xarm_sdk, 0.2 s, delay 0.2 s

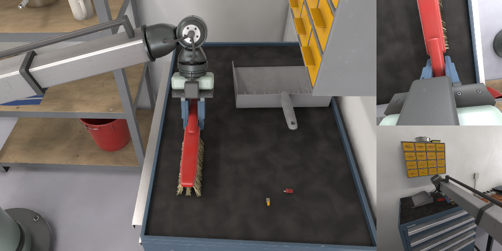R 699 692 40, 31 -30 -90, -71 -71 -1, 26. Camera 1136 344 644, -54 41 -74, 65 76 -6
arm.set_servo_cartesian([699.0, 692.4, 39.9, -179.7, -25.4, -45.2])
arm.set_gripper_position(236)

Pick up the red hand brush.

arm.set_servo_cartesian([708.3, 696.0, 64.6, -179.9, -25.7, -43.1])
arm.set_gripper_position(0)
